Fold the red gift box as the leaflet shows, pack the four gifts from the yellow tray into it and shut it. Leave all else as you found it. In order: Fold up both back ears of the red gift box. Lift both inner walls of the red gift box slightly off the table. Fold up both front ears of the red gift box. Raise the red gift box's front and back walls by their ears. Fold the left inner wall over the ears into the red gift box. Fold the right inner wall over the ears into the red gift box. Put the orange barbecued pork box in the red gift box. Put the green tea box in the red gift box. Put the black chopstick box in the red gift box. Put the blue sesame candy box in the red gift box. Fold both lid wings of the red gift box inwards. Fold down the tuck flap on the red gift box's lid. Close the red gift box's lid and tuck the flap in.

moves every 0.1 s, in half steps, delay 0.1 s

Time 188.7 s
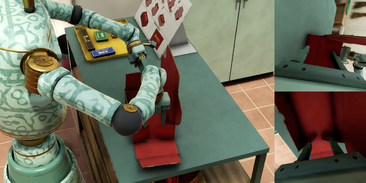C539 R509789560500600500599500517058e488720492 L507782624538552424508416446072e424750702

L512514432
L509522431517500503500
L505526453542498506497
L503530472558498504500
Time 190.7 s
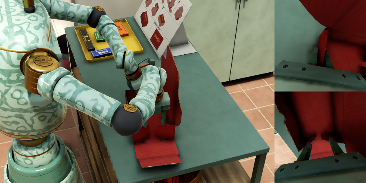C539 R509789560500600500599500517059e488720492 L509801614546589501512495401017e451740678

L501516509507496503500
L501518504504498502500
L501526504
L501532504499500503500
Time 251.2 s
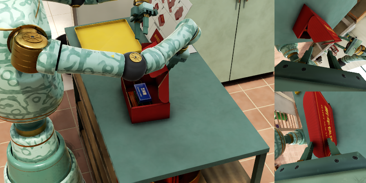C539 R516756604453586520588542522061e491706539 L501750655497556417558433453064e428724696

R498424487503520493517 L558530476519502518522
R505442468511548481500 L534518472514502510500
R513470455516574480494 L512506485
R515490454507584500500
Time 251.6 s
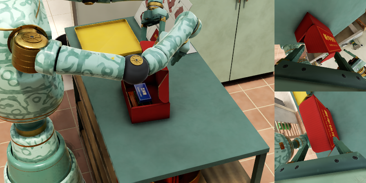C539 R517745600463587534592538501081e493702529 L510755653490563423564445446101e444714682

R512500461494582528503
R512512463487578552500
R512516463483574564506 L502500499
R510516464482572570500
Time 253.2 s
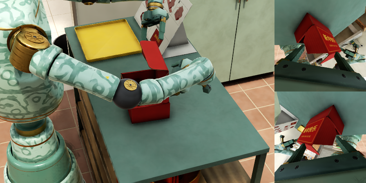C539 R524756585456564563468555422102e488711511 L510755652490563423564445447101e444714682

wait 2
R482500519493492493500 L496502476511518498500
R466504539485484488503 L495504453518534495503
R467506541486488493500 L496504447517526501500
R474506534491498501496 L494506458511508505496
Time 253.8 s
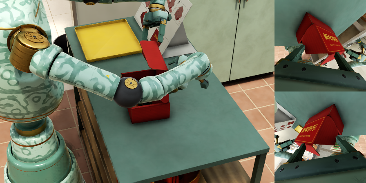C539 R521756589455569557475552418105e488711513 L510755648483568429556448436104e448712677

R474506527503510505500 L488506465495492503500
R471506524518518505493 L482506469480482499493
R470506520527520504500 L478506471474478493500
R469508516528518503494 L477506472473482489494
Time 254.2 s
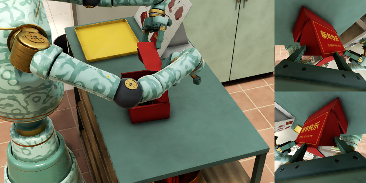C539 R515758595457567560471553420094e487713512 L508757640483567428558448438093e445717679

R466512506524502493500 L471510478480498484500
R462516497519488485500 L463516484487512480500
R458524494517478479500 L459524489492522474500
R457530493518474476500 L457530490492526469500
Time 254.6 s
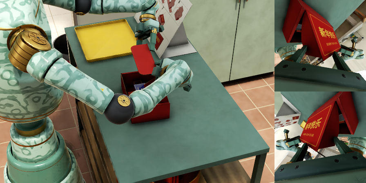C539 R508760597461557572471567431088e481721504 L502759635492557418553433448088e434728685

R457536493517470474500 L457536490493528468500
R460540493516470473503 L458540492496530469503
R464542493512470471500 L464542493500530471500
R471540493508474476500 L468536499503524476500
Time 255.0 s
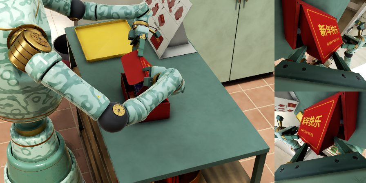C539 R499767595457556571498578438091e477726502 L493766634488556418526422443090e428735685

R486524486504484485500 L472506531504498502500
R497510478 L477476563504470531506e462492552
R501502483 L483464564503452548500e461484557
L486466543502446554504e463482549
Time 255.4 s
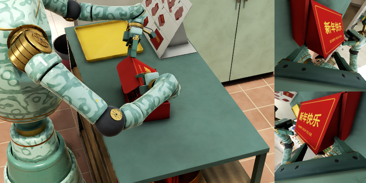C539 R496772592455558568516580442091e474729500 L488768640488558419526424441097e422736690

L490468528502444557500
L492472520503444558504
L493474514503444558500
L494478506503444558503
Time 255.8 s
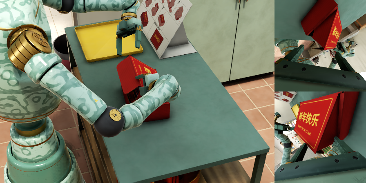C539 R496773591455558568515580442091e474729500 L485762647498557418574446460105e414732699

L502490477503444555500
L511504445503446555500
L516514420502448554500
L517518414503452548500
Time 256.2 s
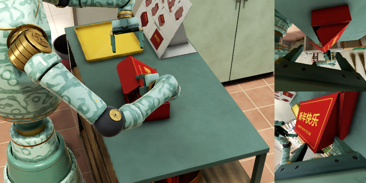C539 R496773591455558568515580442091e474729500 L486760642507561421599484496108e412729703

L512512442503470529500
L504504478499488510500
hold
hold
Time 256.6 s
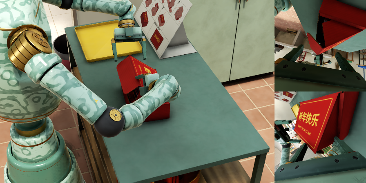C539 R496773591455558568515580442091e474729500 L488763630510564424598507519108e416729701

L512530499499498506500
L525560498498496511500e521526467
L532560501499498513500e527524461
L529542504500498507500e527512468
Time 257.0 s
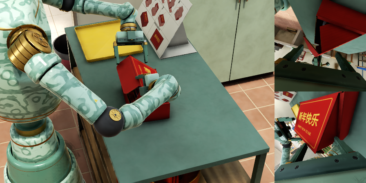C539 R496773591455558568515580442091e474729500 L491769631509563423597511521108e418732697

L523524506503498493500
R501494494 L514516503506500479482
R518470469 L503514501506500472500
R536442442500500500509 L494516499506498472497
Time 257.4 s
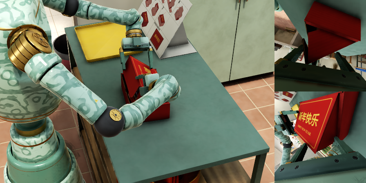C539 R496772591455558568515580442091e474728500 L496775631511564424597508521092e420734693

R543430428499500498500 L490520499507498474500
R545432424496500498510 L486520497507500478500
R549448419486504493500 L486518497503500491497
R552464412475508488500 L486514497501500504500
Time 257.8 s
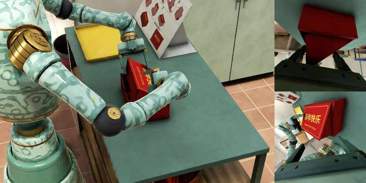C539 R505760577456560567516579441109e475720492 L495778631524564427597488521089e413738694

R556478407467510483500 L481516496498500516500
R554486411466510484500 L472518494496500522516
R534490443476506489500 L469526494496502522500
L472532494496502519519
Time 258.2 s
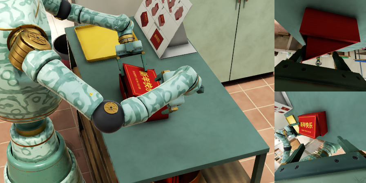C539 R516754558467577555519563424109e476710485 L491781630521564426597494522089e412739694

L482528495498500516500
L491520497
hold
R500500500
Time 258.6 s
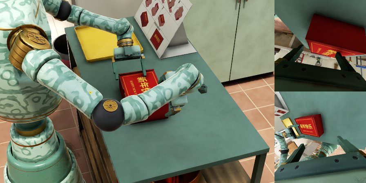C539 R518754555469580552519559422109e476708485 L488785630515564425598503522108e412739693

hold
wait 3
R501500502
hold
hold
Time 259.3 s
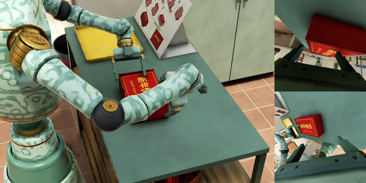C539 R518754555469579552519559422109e476708485 L488785630515564425598502522108e412739693

R498500501
hold
R500500500
L498488511
L499456532504500502500
L502426547508502497500
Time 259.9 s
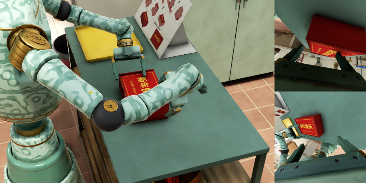C539 R518754555469579552519559422109e476708485 L488785630515564425598503522108e411739694

L501420555511504495500
L499424560512504497500
L497430567513506498500
L496436573515508497500
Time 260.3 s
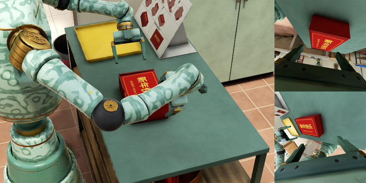C539 R518754555469579552519559422109e476708485 L488769642516569430598498520108e411729703

L494436574517508496500
L494450557513506498500
L497476528
hold
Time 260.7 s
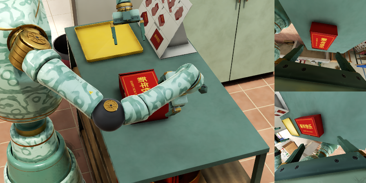C539 R518754556469579552519559422109e476708485 L487756656514576437599494516108e410719710

hold
L499498498
hold
hold
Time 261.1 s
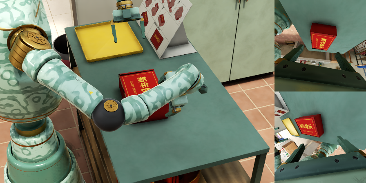C539 R518754556469579552519559422109e476708485 L487756657514577437599495515108e410718711

L500500500
hold
hold
hold
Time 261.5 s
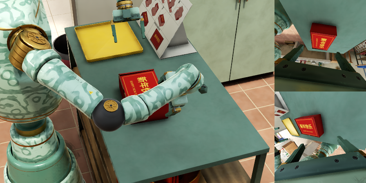C539 R518754556469579552519559422109e476708485 L487756657514577437599495515108e410718711

hold
hold
hold
hold
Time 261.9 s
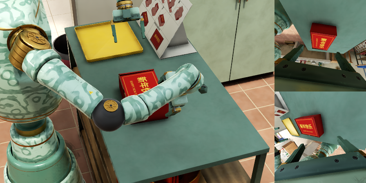C539 R518754556469579552519559422109e476708485 L487756657514577437599495515108e410718711

done
